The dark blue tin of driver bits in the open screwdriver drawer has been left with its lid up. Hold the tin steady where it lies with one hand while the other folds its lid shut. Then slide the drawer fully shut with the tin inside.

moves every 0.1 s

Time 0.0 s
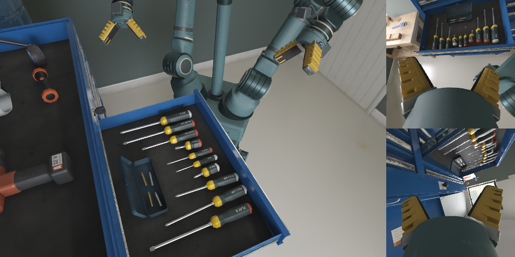C549 R444615439504560420600491499087e497598540 L566604390439564453471537588087e610602491

R500500500500500500460 L500500500500500500460
R501502497502498503460 L496502497501500500460
R503505492506495508460 L490505492502500500460
R505510485512490514500 L480509485503501500460
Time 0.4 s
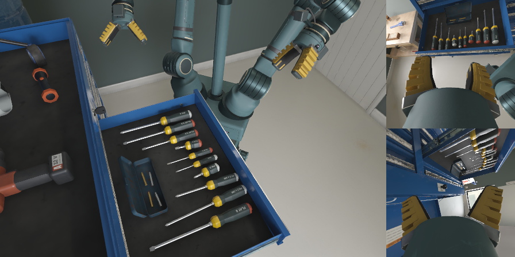C549 R445616437503565424600500504086e497597539 L563605388439565454471535589051e610601489

R507514478516485519500 L471513479505501501460
R510518472517479522460 L464517473506501501460
R511520469517475524473 L459519470506501501460
R511521468515472523500 L457519469506501501460
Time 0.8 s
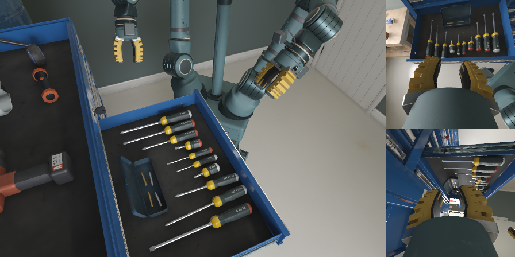C549 R449624425499583444588527539034e489592529 L547613376437568462472527592026e606595476

R512522467513470522500 L456520469506500501463
R511522467510470520500 L456520469506499501500
R512522467509468519500 L455520469505499501500
R511521467508468518500 L455520469505500501500
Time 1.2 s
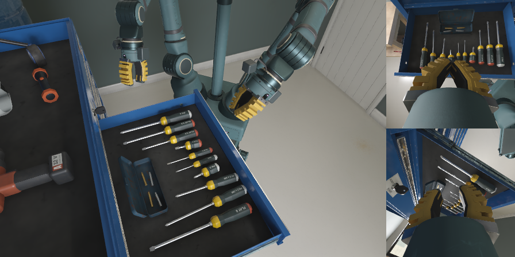C549 R454634410496590456549540577034e474588516 L528621363437570467471518594000e599590456

R511522467506468517500 L455521470505499501500
R511523467505468517500 L455521470504499501500
R511522468504467516500 L455521471504499502500
R510522468504467516500 L455521471504498502500
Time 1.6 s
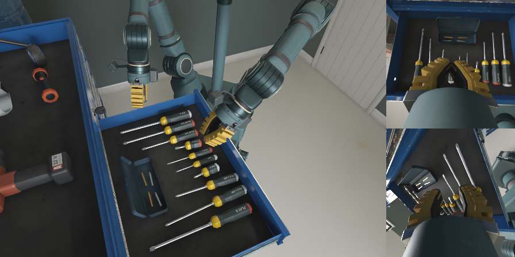C549 R459643396494592461496539592034e459588501 L508631349436571472470510595000e589590434

R509523468503468516500 L455521472503498501500
R509524468502468517500 L454521473503498501500
R509524468501468518500 L454522473503497501500
R508524469501469518500 L455522474503497501500
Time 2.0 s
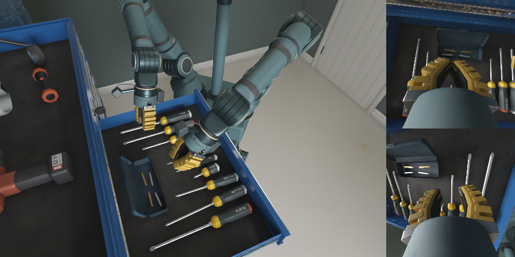C549 R463654382488591459444528578034e448592484 L488641338436572474467505594000e576595416

R508525469500468520500 L454522475502497501500
R506524471499471520500 L457521478502497501500
R505521475499474519500 L461520481502498501500
R503516481499480515500 L470515486501498502500
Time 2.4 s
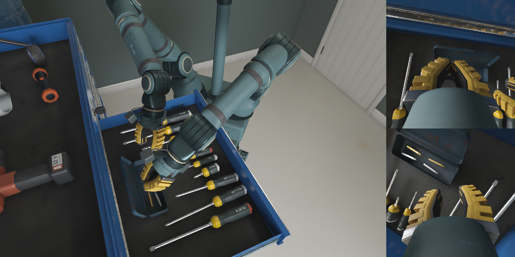C549 R466664370481586453412507547034e443598469 L470650328436573475464500593000e561603403

R502511487499487511500 L480509491
R501506494499493507500 L489504495
R500502499 L496501498500499500500
R500501500 L500500500
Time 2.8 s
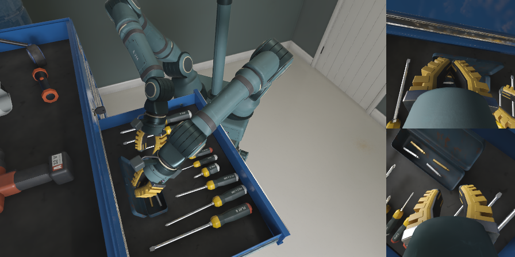C549 R466666367478584450408500539034e443599465 L466652326436572474462500593000e555606400

hold
hold
hold
R498503497 L493500498
R497507494 L485500496
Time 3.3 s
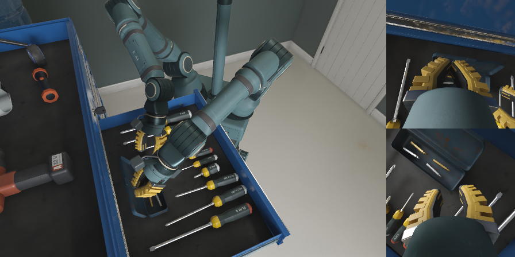C549 R466666367478584450408500539034e443600464 L466652326436572474462500593000e554607399

R495510490 L478504493500501501500
R495512490 L476507491
R497511493 L480511491499500501500
R499510497 L486513494
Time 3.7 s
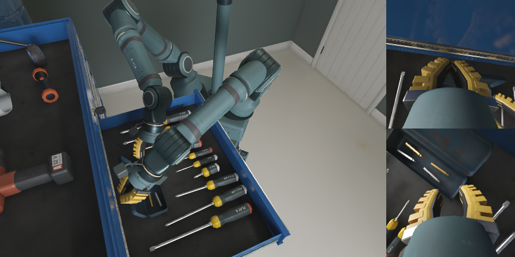C549 R464671363478584450408500539034e441602460 L456655323435571474463500593000e547612396

R500507500 L494512498
R500506501 L500509500
R500506501500500500497 L505503501
L509500503
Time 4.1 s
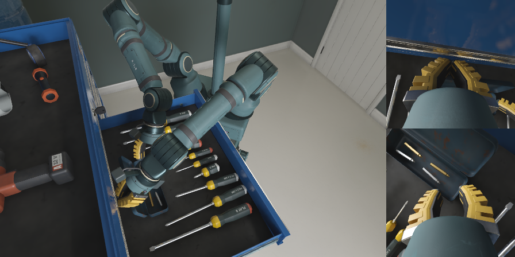C549 R464672363479583449408500539034e441602460 L455658322434571473463500593000e546613395

R499506500 L512498504
L515498505501500499500
L517499506502500498500
L520501507
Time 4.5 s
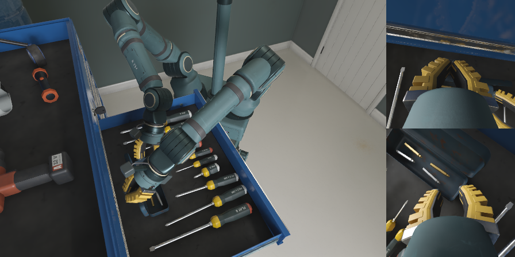C549 R464672363479583448408500538034e441602460 L461655325435571473462500593000e551609397

L520505507501500498500
L519508507501500498500
L516511506501500498500
L514511504501500498500
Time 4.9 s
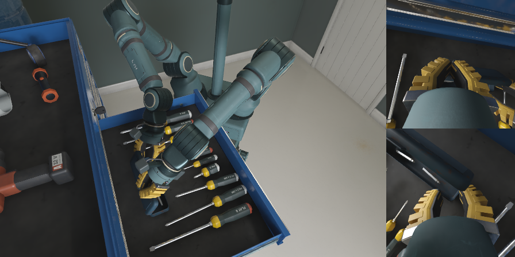C549 R464672363478583449408500539034e441602460 L469657328437573474462500593000e557606400

R499501499 L509507503
R499497500 L505505501501500499500
R501497504 L503503501
R503500508 L503502501500500499500
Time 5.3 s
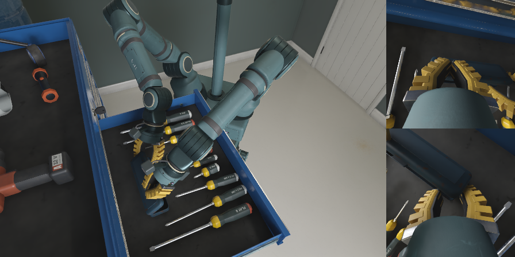C549 R464672364479584450408500539033e442602461 L471660329438574475462500593000e559605401

R503506506 L503501501
R501511502 L502502501
R499509499e496504496
hold
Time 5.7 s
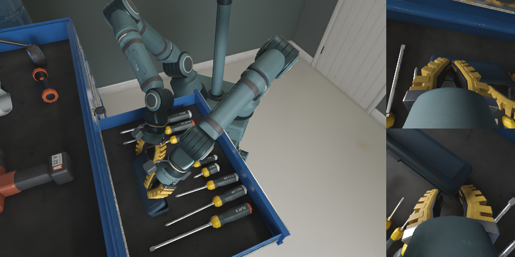C549 R465675365479584450408500539033e441602460 L472661329438574475462500593000e559605401

hold
hold
R500500499500499500493 L503501500500499500500
R499500499500497500500 L505503501500498500500
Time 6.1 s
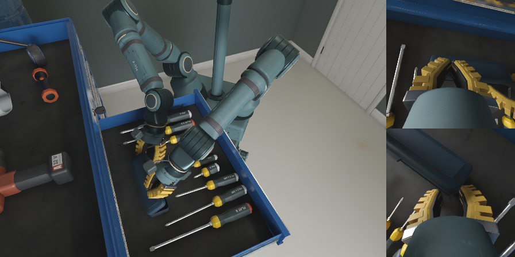C549 R465675365479584449408500539033e441602460 L473661329438574475462500592000e560604401

L505505503500498500500
L505508503
R500501499 L505510502
L504510501
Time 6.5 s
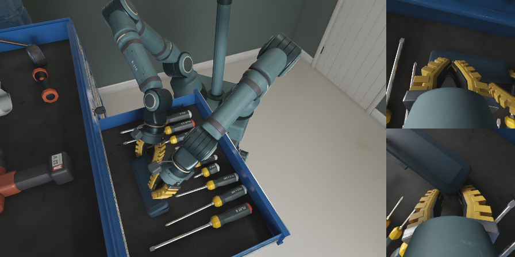C549 R465675365480584449407500537029e440602460 L475664330439574473460500592000e561604402

L503509501
R499501500500500500497 L502508501
R499501499 L501508500
L500510500
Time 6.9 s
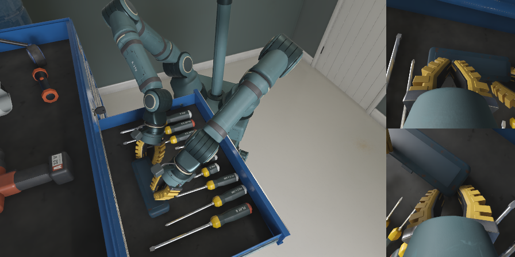C549 R465675365480584449407500537028e440603460 L476667331438574473460500592000e562604401

R499499498 L500513500
L500515500
L500515500
hold
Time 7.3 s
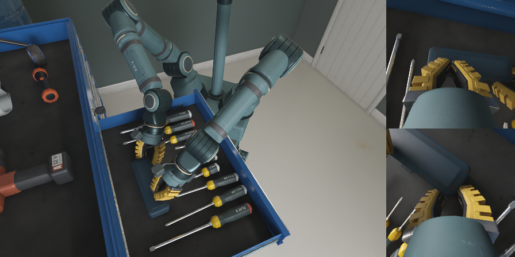C549 R465675365480584449407500537028e440603460 L476667331438573472460501592000e562604401

hold
R500497499500500500506 L501503500
R501493501 L503490501501501499500
R502481505 L514476506500501501500
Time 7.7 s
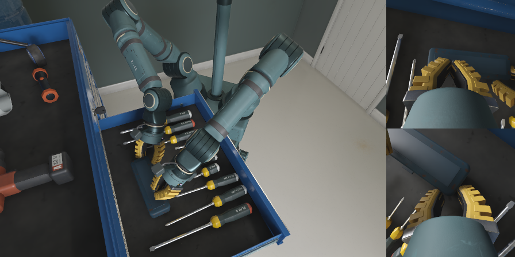C549 R465673365480584449407500537028e441602461 L477664331438574473461500592000e562604402

R505469511 L528467512
R508460519 L544473518499500502500
R510459523 L553484521
R510463523 L556492522500501501500
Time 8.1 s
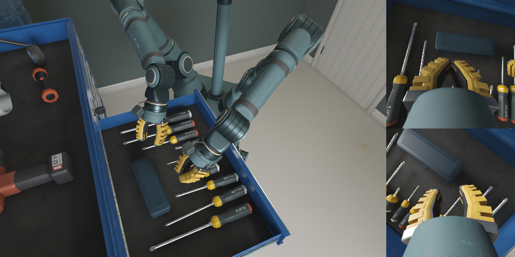C549 R468656373480584449407500537035e445596472 L497654339436572472461500592000e577596414

R509468522 L557495523500501502500
R507475519 L558497523500501502500
R506482514 L559498523500501501500
R503492507 L558500522500501501500
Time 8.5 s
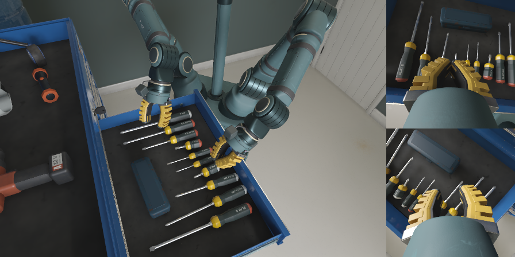C549 R471646381480584449407500537035e450592482 L522653349434570472461500592000e590592431

L558502522500501502500
L558505522
L553511521499501501500
L538525515499501501500
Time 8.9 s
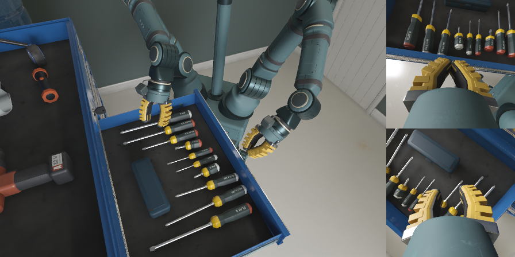C549 R471646381480584449407500537035e450591483 L545656359432568472462501593000e596590447

L519536507500500501500
L503534500501500501500
L496524497
L496512498
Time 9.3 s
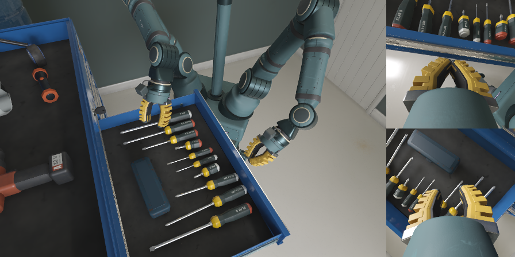C549 R471646381480584449407500537035e450591483 L547669359431567473463499593000e596590443

hold
hold
R500500500
L499500500
L494500498
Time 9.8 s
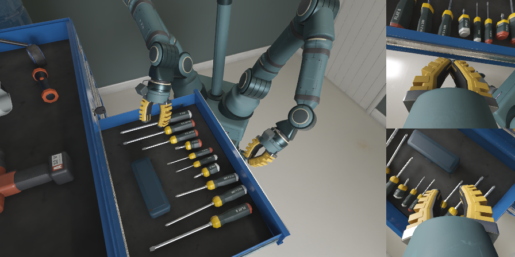C549 R471646381480584449407500537035e450591483 L546669359431567472462500593000e596590442

L487500495
L479500491
L473500489
L462500485
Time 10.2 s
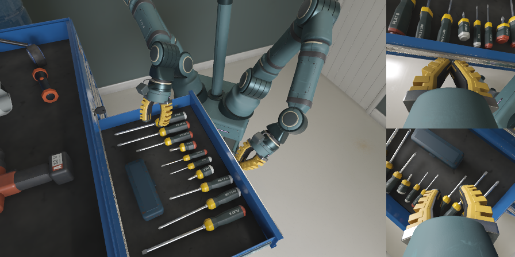C549 R471646381480584449407500537035e450591483 L537669355431567473462500593000e594591437

L456500483
L453500482
L454500482
L455500482
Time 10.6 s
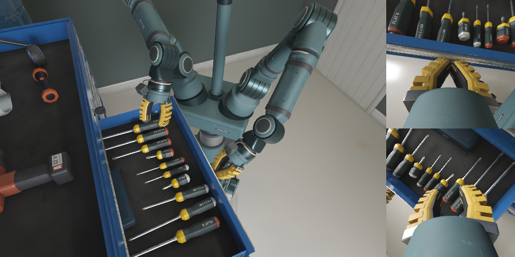C549 R471646381480584449407500537035e450591483 L517669347431567473462499593000e589593425

L454500482
L454500482
L454500482
L455500482
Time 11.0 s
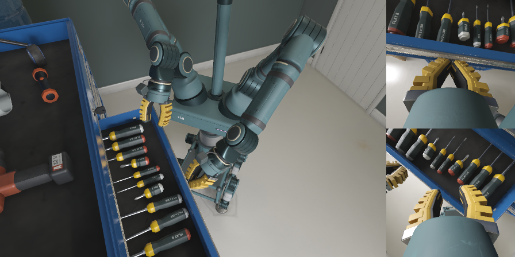C549 R471646381480584449407500537035e450591483 L498669340431567473463499593000e579597413

L456500483
L455500482
L455500482
L455500482
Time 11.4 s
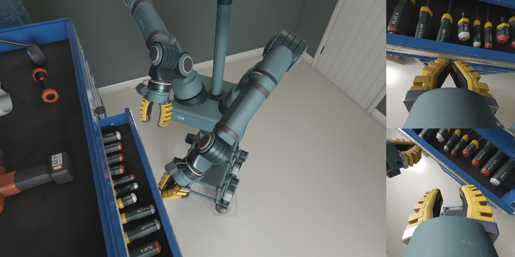C549 R471646381480584449407500537035e450591483 L478669332431567473463499593000e565602404

L456500482
L458500483
L461500485499500500500
L470500488
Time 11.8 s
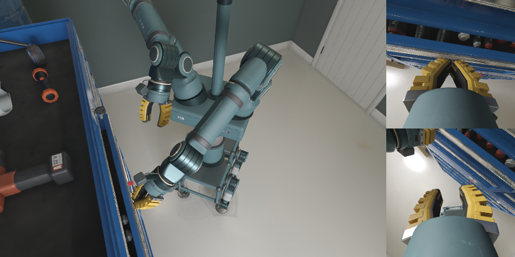C549 R471646381480584449407500537035e450591483 L461669325431567472463500593000e549608399

L478500491
L486500494
L490500496
hold
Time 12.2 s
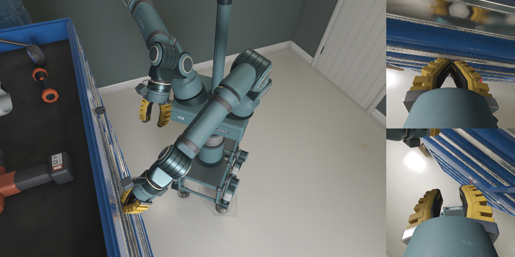C549 R471646381480584449407500537035e450591483 L455669323431567472463500593000e542612397

hold
hold
R500500500500500500540 L507499503500500500540
R500500500500500500540 L516498506501500499540
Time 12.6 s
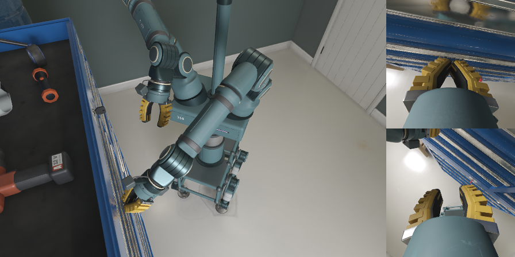C549 R471646381480584449407500537035e450591483 L457669324431567472463500593000e543611398

R501500500500500500540 L530493511501500497540
R500500500500500500540 L539488515502500496540
R500500500500500500540 L541485516502500495540
R500500500500500500520 L537485515502500495540
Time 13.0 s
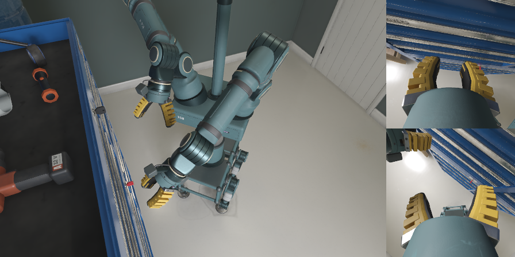C549 R471646381480584449407500537075e450591483 L473664330436572474462500593041e553603404

L527488511502500496539
L517492507
L508496503501501498500
L502499501
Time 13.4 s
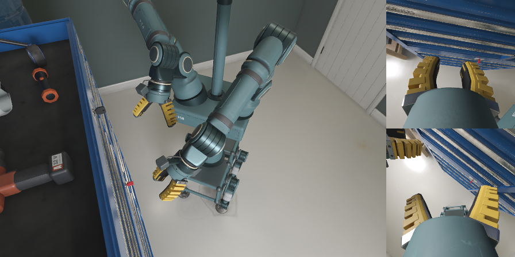C549 R471646381480584449407500537080e450591483 L479661332438574475463500593042e558599409

hold
hold
hold
hold
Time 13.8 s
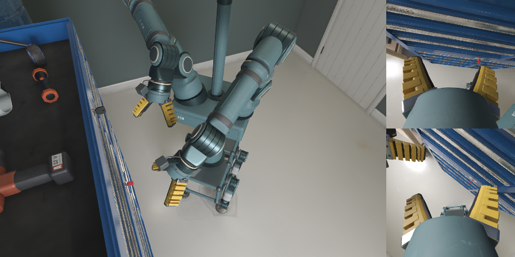C549 R471646381480584449407500537080e450591483 L479661332438574475463500593081e558599409

hold
hold
hold
hold
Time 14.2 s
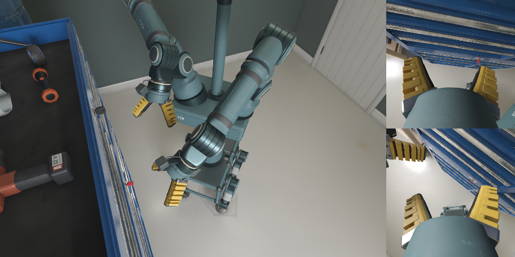C549 R471646381480584449407500537080e450591483 L479661332438574475463500593081e558599409

hold
hold
hold
hold
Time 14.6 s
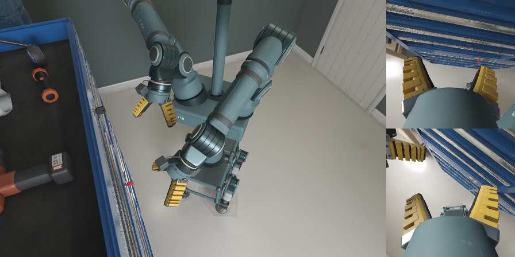C549 R471646381480584449407500537080e450591483 L479661332438574475463500593081e558599409

done
